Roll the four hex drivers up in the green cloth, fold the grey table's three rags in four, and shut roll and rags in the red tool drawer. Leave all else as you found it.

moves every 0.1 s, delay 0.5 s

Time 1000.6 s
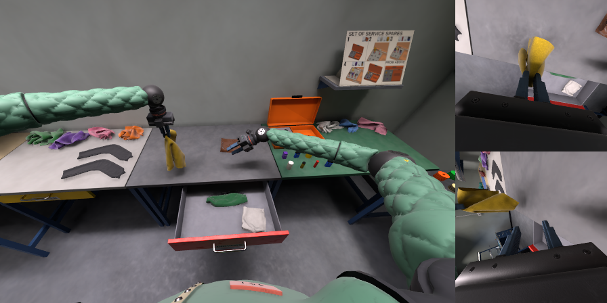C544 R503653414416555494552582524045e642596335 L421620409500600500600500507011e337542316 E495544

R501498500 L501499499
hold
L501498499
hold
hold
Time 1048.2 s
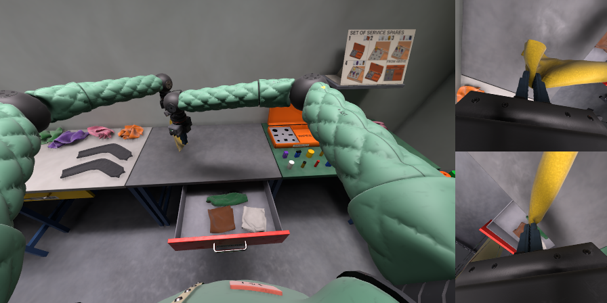C544 R446624399500600500541500591002e569546373 L419623451500600500528500404011e362546338 E495544

hold
L502498499
hold
hold
hold
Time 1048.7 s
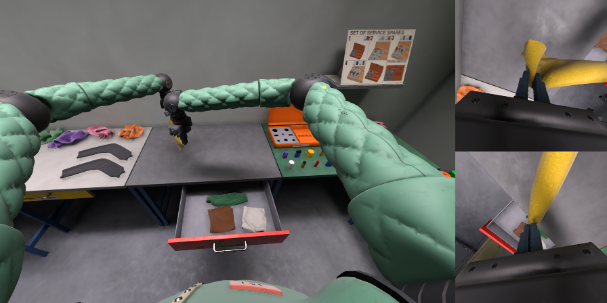C544 R446624399500600500541500591002e569546373 L419622451500600500528500404011e362545338 E495544

hold
hold
hold
hold
hold
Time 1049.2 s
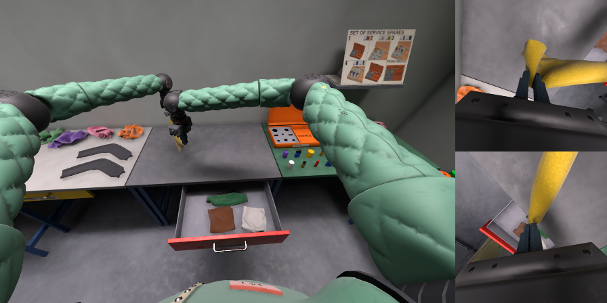C544 R446624399500600500541500591002e569546373 L419622451500600500528500404011e362545338 E495544

hold
hold
hold
hold
hold
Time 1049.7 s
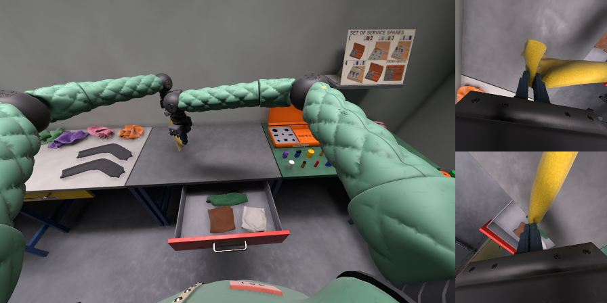C544 R446624399500600500541500591002e569546373 L419622451500600500528500404011e362545338 E495544

hold
hold
hold
R501501499 L501501499
R501505499 L501505499
R501511499 L501511499
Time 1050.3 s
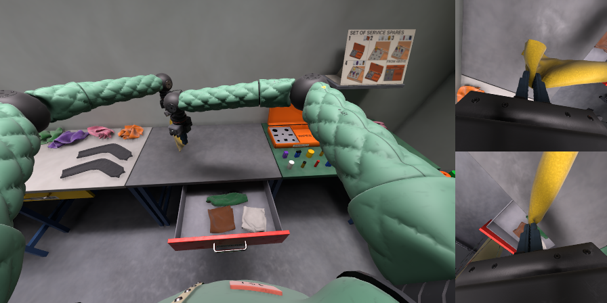C544 R446624399500600500541500591002e569546373 L419622451500600500528500404011e362545338 E495544

R502516499 L501516499
R502520499 L502520499e513514508
R502521499 L502521499
R502519498 L503518499
R504516498 L503515498
R508511499 L508510499
R514508501 L513509500
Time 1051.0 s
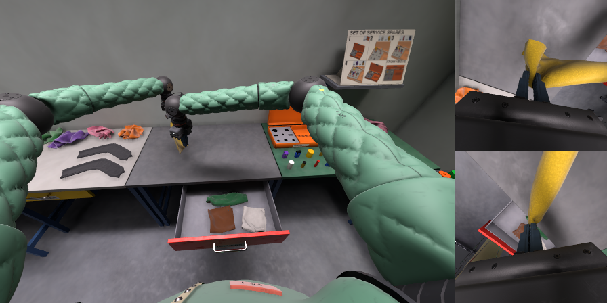C544 R446630399500600500541500591002e569550373 L419628451500600500528500404011e363549339 E495544

R520507502e510505499 L521507501
R525507502 L525506502
R527505503 L527504503e528510517
R528506502 L527505503e529510517
R526507502 L526506503e528512515
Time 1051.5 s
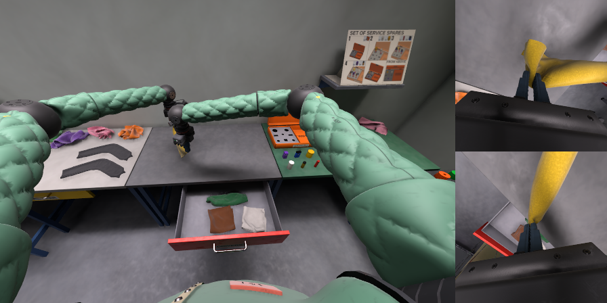C544 R448639399500600500541500591002e571556373 L421638451500600500528500404011e365553340 E495544

R523508502 L523508502e527513514
R520509502500499500500 L521509502e526512512
R519511502 L520511501
R519513502 L519513501
R519514502500499500500 L519513502
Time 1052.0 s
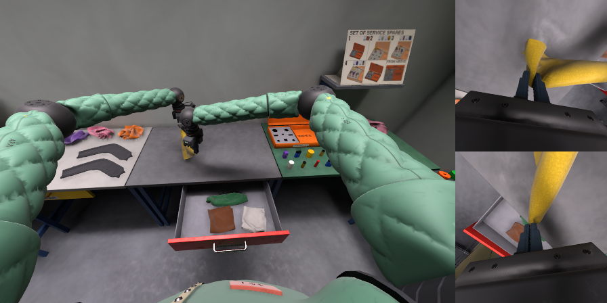C544 R460643401500600500541500591002e581556372 L433641453500600500528500404011e373555345 E495544

R518514502 L518513502
R518514502500499500500 L518514501
R518515502 L517515501
R517515501 L518514502
R517515501500499500500 L517514502
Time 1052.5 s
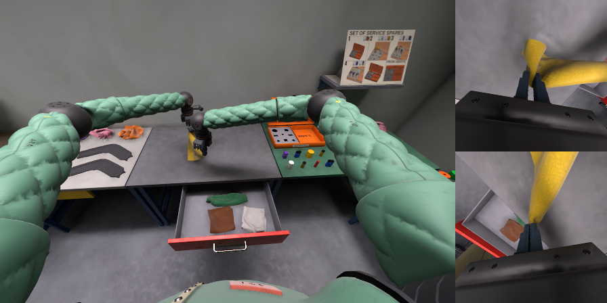C544 R470650403500600500540500592002e589559370 L443648455500600500528500404011e380559349 E495544

R517514502 L517514502e531516511
R518514502e505509498 L518514502e532515510
R518514502 L517513502
R517513502500499500500 L517514501
R517514502 L516514501
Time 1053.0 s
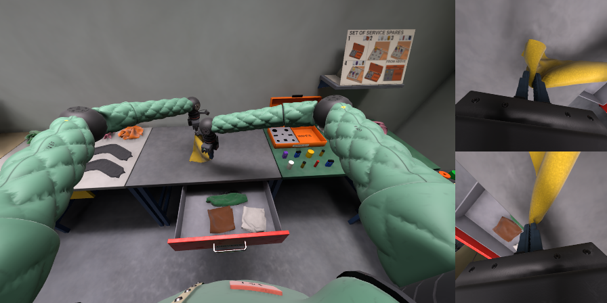C544 R479658404500600500539500592002e595563368 L451656456500600500528500404011e388565351 E495544

R517514502500499500500 L518514501
R517513502 L516514502
R517514502500499500500 L517514502
R516513502 L516514502
R516514502501499500500 L516514501
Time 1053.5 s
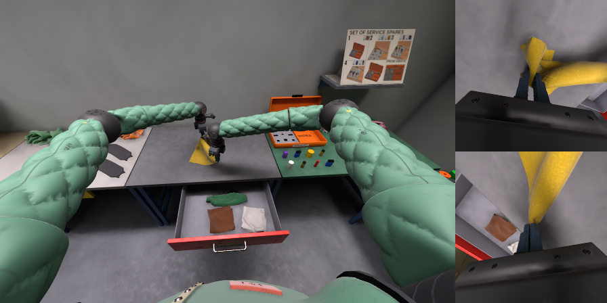C544 R487666406500600500537500593002e600566366 L460664458500600500528500404011e397569354 E495544

R516513502e502508498 L516514501
R515512501500499499500 L514512501
R512509501 L512510501e534514503
R508508500 L508507500
R504504500 L506503500
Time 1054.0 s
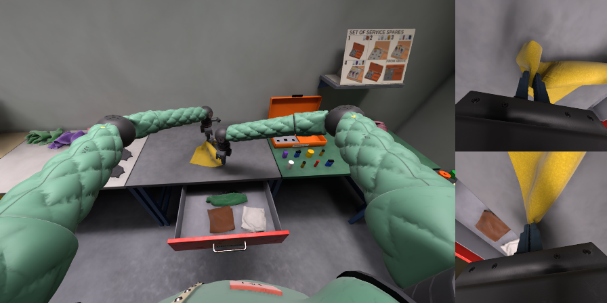C544 R496674407499600500535500594002e606570363 L469673459500600500528500404011e406575356 E495544

hold
hold
R500498499
R500498499
hold
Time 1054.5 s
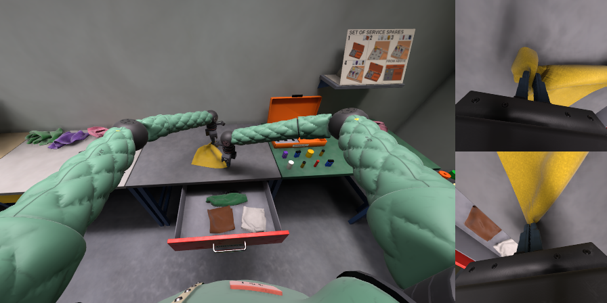C544 R502680408500600500535500594002e608571362 L475679460500600500527500404011e413579357 E495544

hold
R498498499
hold
hold
R499499499
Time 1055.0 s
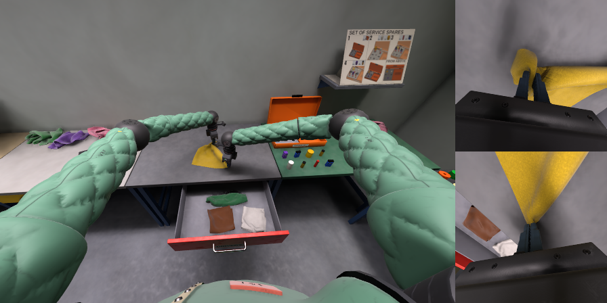C544 R502680408500600500535500594002e608571362 L475679460500600500528500404011e414579357 E495544

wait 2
R499498499
L500499498500500500510
L501501499500500500509
L501502500500500500525
L502500500
L502496500500500500524
L502493500
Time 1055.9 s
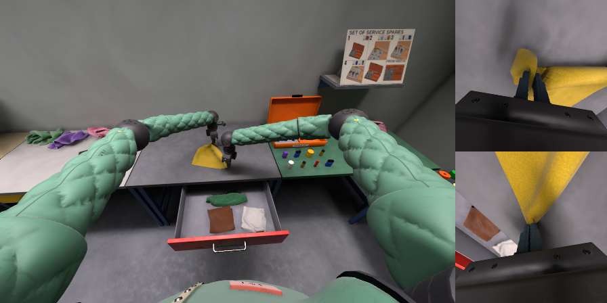C544 R502680408500600500535500594002e608571362 L475679460500600500528500404011e414579357 E495544

L501489500
L500488498501501500500
L498483497501502500500
L496478496500503500500
L493477494500504500500
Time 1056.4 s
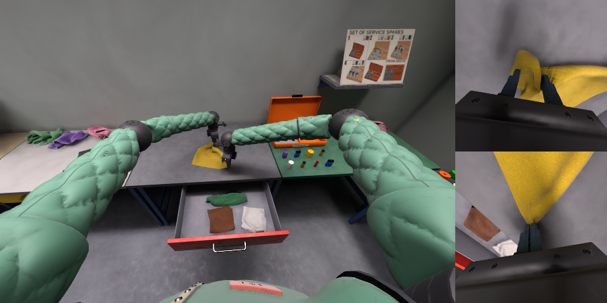C544 R502680408500600500535500594002e608571362 L476680461500600499527500404044e416579357 E495544

L488483488500506500500e492495500
L483490481500508499497e483496498
L476493474500510499500
L472494469500510500500
L471495467499509500500
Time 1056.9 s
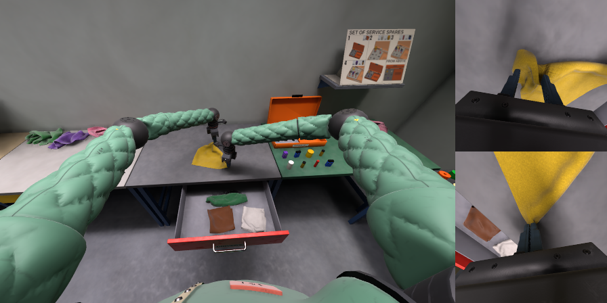C544 R502680408500600500535500594002e608571362 L476672461500600500524500403044e410575357 E495544

L472497466499509500496
L474499467499509500500e471500487
L477502469500509500500e476502488
L479504469500509500500e478505488
L480507469499509500500e480506488
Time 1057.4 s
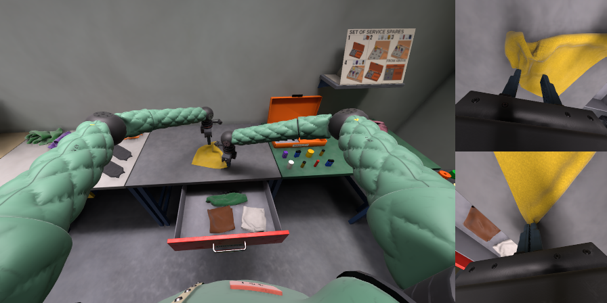C544 R502679408500600500535500594002e608571362 L465668449500600501509501400041e390569352 E495544

L481511470499509500500e483508489
L482512471500509500497e484508489
L485513473500508500500e488509491
L489510479500506500500
L493507486
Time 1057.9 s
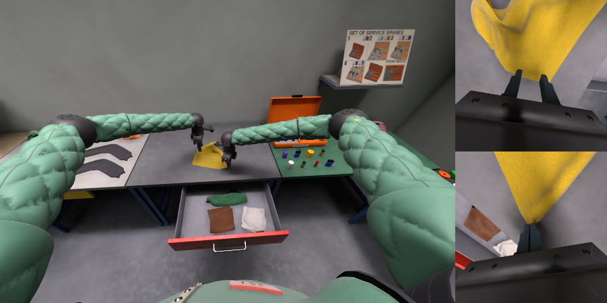C544 R502680409500600500535500594002e608572363 L453670432500600501492501400037e373567344 E495544

L497503492499502500500
hold
hold
hold
L500500499
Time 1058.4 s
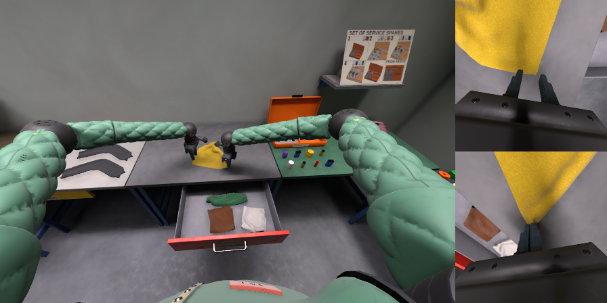C544 R502680409500600500535500594002e608572363 L446676421500600501480501402034e364568338 E495544

L500503499
L500508499
L500512499
L500516499
L500517499
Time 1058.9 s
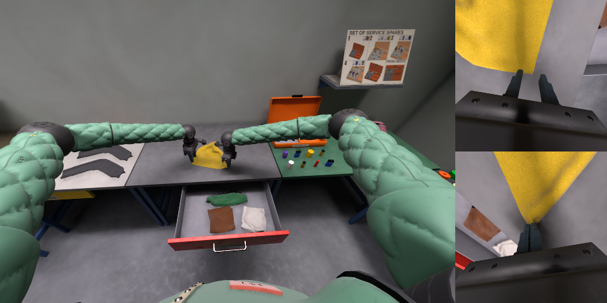C544 R502680409500600500535500594002e608572363 L445677420500600500479500402034e363569338 E495544

L500517499
L499514500e512512505
L500510499
L500505499
hold
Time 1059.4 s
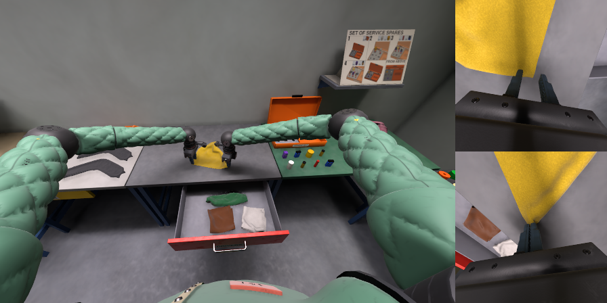C544 R502680409500600500535500594002e608572363 L445684420500600499479499402034e365573338 E495544

hold
hold
hold
L500500499500500500494
L500500500500500500489
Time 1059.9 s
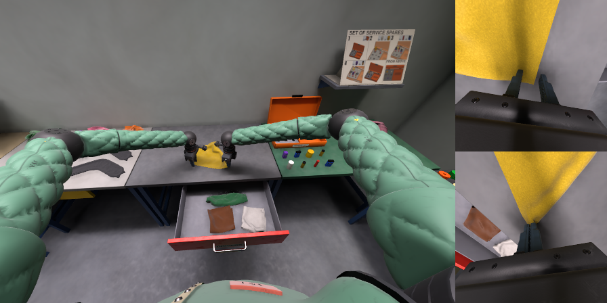C544 R502679409500600500535500594002e608571363 L444689421500600500479500402034e366575338 E495544

hold
L501500500500500500483
L501500500
L500501500500500500492
L500501500
L500501500500499500497
hold
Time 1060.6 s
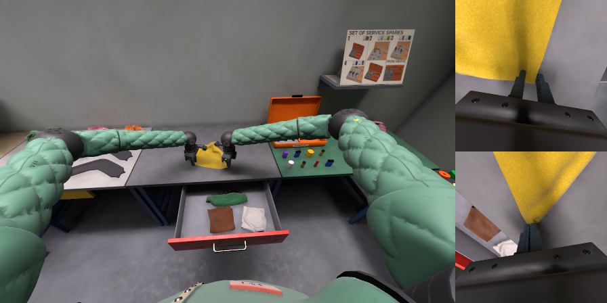C544 R502680409500600500535500594002e608572363 L445689421500600500479500402017e366575338 E495544

L500501500
hold
L500501500
hold
hold
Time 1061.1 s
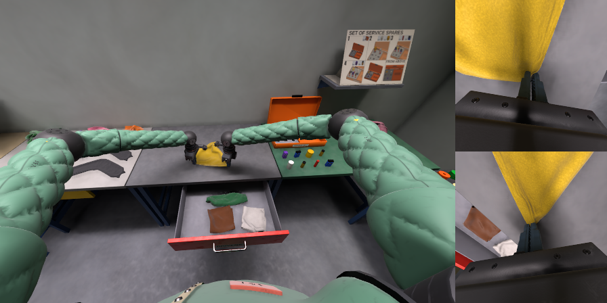C544 R502680409500600500535500594002e608572363 L445689422500600501479501402005e367575339 E495544

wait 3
R500498499500499500500 L500498499
R500497499 L500495499
R500495499500498500500 L500489499500500500495
R500493500500496500500 L500483499
R500490501500495501500 L500477500
R500487501500495501500 L499474501e503491504
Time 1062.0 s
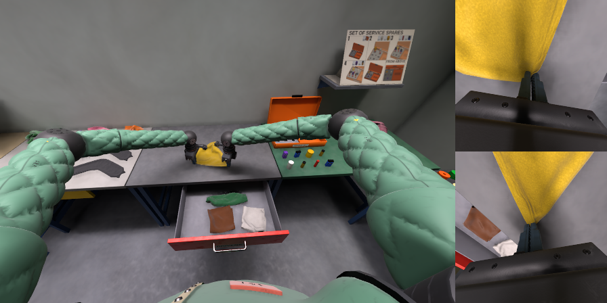C544 R502680409500600500535500594002e608572363 L445689422500600501479501402005e367575339 E495544

R500485502500495500500 L500472501e504490505
R500484504500495500500 L500471502e504490505
R500483505500495500500 L500472502
R501481505500495500500 L499471503499499500500
R500477507500495500500 L499470504500498500500
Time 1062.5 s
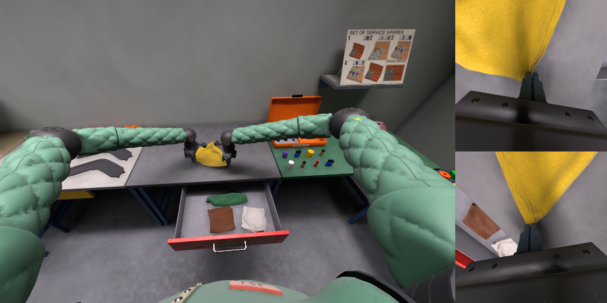C544 R502677409500600499529501596002e609570363 L445682422500600500479500402002e365571338 E495544

R500473510500496500500e493489504 L499467506500497500500
R500469513501497500500 L499468506500496500500
R500466516501496500500 L498467508500496500500
R501465518500496500500 L498467509500496500500e508490507
R501465519500496500500 L499467510500496500500e509490507
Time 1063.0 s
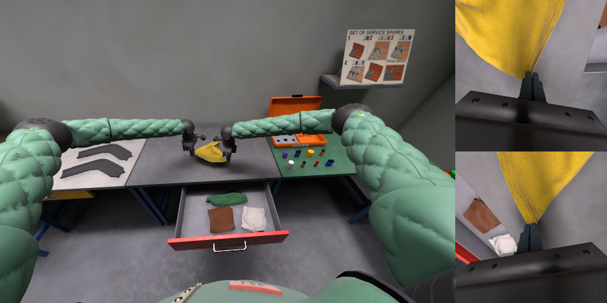C544 R502668412500600499520501598002e610565363 L444668424500600500480500402002e362563338 E495544

R500465520500497500500 L500467511500496500500e510491508
R500466519500497500500e487490506 L499469510500497500500e511491508
R500469519500496499500e487491505 L499471510500497500500
R500468520500496500500e485488506 L499469512500496500500
R500473519500496500500e484495506 L499472511500496500500
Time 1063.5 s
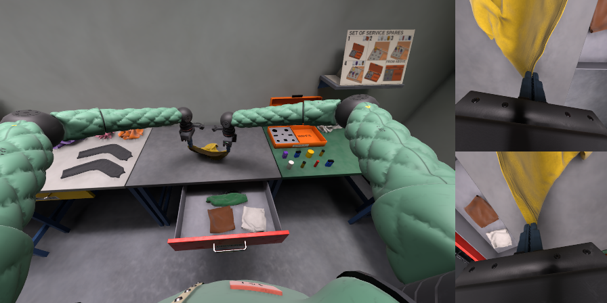C544 R502653420500600500513500599002e609557364 L443652429500600500487500401002e362556338 E495544

R499472520500497500500e483497506 L499471513500497500500
R499472521501497500500e481495507 L499471514500497501500
R500474521500497500500 L499475513500496501500
R500474521500496500500 L499474514500496500500
R499474521501496500500 L499474515500497500500
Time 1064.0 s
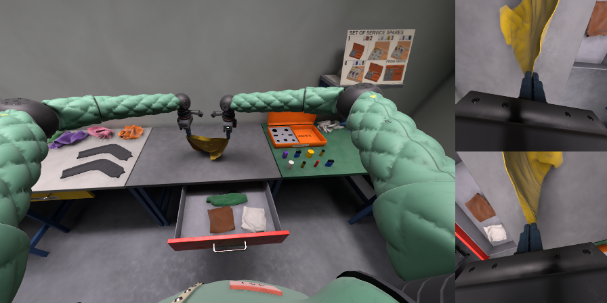C544 R502636431500600499507501600002e606548366 L442637435500600500493500400002e363549339 E495544

R499475521501496500500 L499475515500497500500
R500477520500497500500 L500477513501497500500e519495512
R500479519500497500500 L500478512501497500500
R499479519501497500500 L500479513500497500500
R500483516 L499483511500497500500
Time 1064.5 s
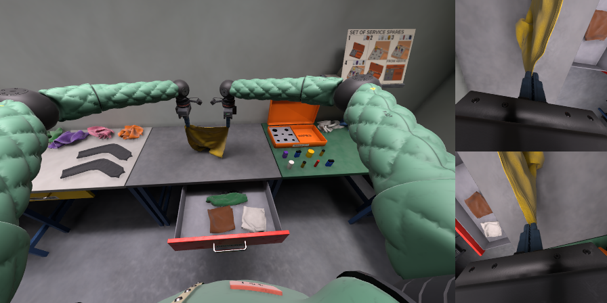C544 R501624442500600499501501600002e601544367 L441624442500600500499500400002e367544342 E495544

R500485514500498500500e478500505 L499486510
R500490509 L500490506500498501500
R500493505 L501493503
R501497502 L501496500
hold
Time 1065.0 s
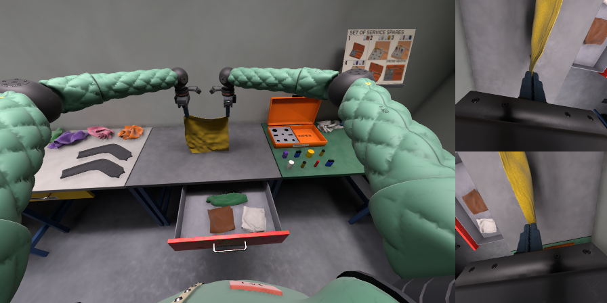C544 R500613453500600500495500600002e595541369 L441613450501600500504500400002e371540344 E495544

hold
hold
hold
hold
R502499498 L501498499
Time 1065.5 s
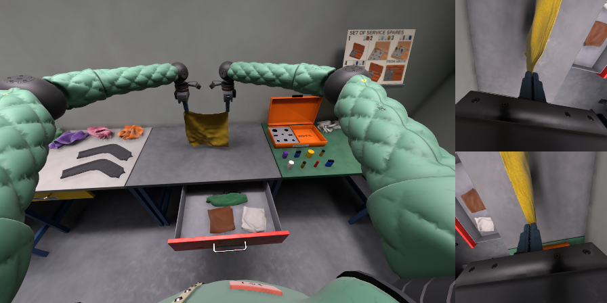C544 R500611457500600499494501600002e593540369 L441611452500600500507500400002e373539345 E495544

hold
hold
hold
hold
hold
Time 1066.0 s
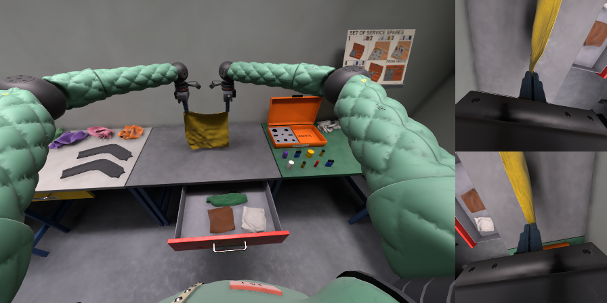C544 R500611457500600500494500600002e593540369 L441611452500600500507500400002e373539345 E495544

hold
hold
hold
hold
hold
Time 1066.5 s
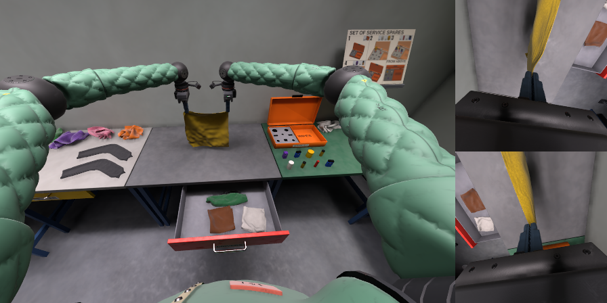C544 R500611456500600500494500600002e593540369 L441610452500600500507500400002e373539345 E495544

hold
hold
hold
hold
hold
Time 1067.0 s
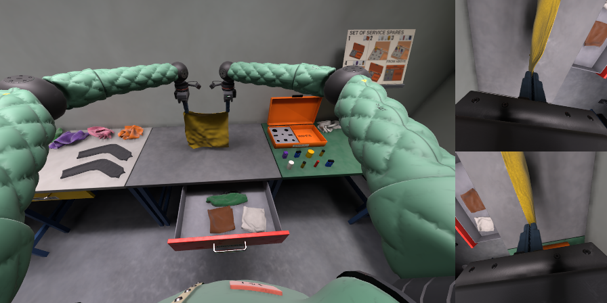C544 R500611456500600500494500600002e593540369 L441610452500600500507500400002e373539345 E495544

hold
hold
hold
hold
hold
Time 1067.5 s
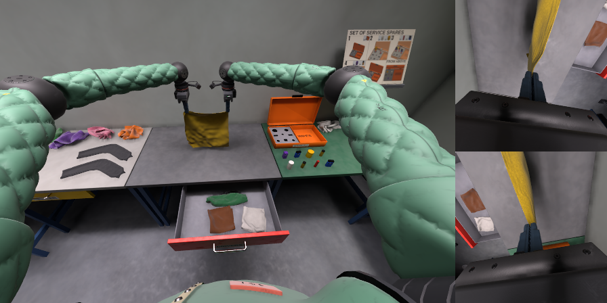C544 R500611456500600500494500600002e593540369 L441610452500600500507500400002e373539345 E495544

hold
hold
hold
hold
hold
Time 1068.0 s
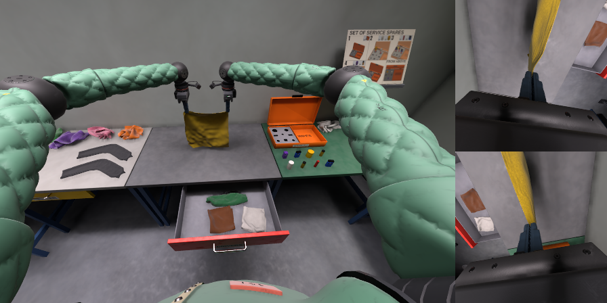C544 R500611456500600500494500600002e593540369 L441610452500600500507500400002e373539345 E495544

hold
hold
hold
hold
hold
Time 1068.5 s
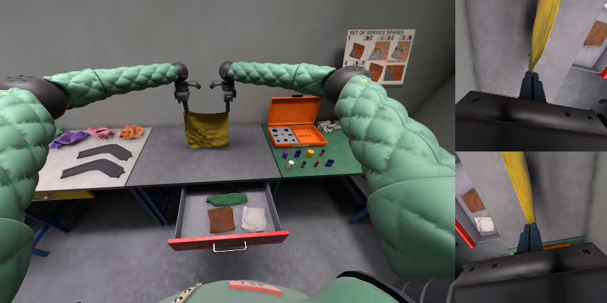C544 R500611456500600500494500600002e593540369 L441610452500600500507500400002e373539345 E495544

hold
R501501499 L500501499
R501504499 L500504499
R501510499 L500510499
R501514498 L501514498
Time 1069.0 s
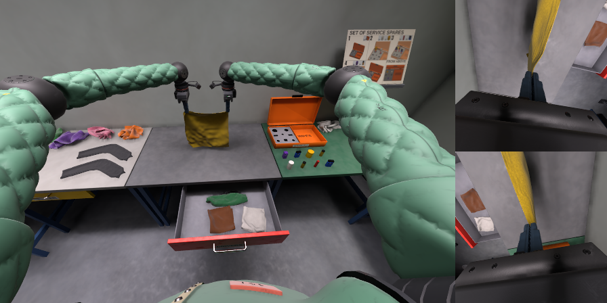C544 R500611456500600500494500600002e593540369 L441610452500600500507500400002e373539345 E495544

R501517498501499500500 L501518498501500500500
R501517497 L501517497
R501517492502500500500e494512501 L500516492502500500500e505512503
R502516486503500500500 L501515486503500500500
R502513481504500500500 L502514481504500500500
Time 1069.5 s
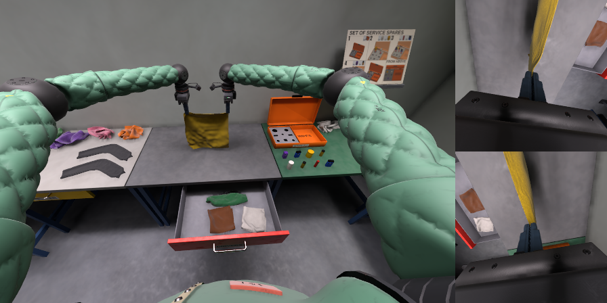C544 R501615457500600500494500600002e593542369 L441615452500600500507500400002e373541345 E495544

R502513480503500500500 L502513480504500500500
R502514481503500501500 L502514481503500500500
R501514483503500501500 L502514483503500500500
R502515484503500500500 L502515484503500500500
R502514484503500500500e501507500 L502514484503500500500e499509499
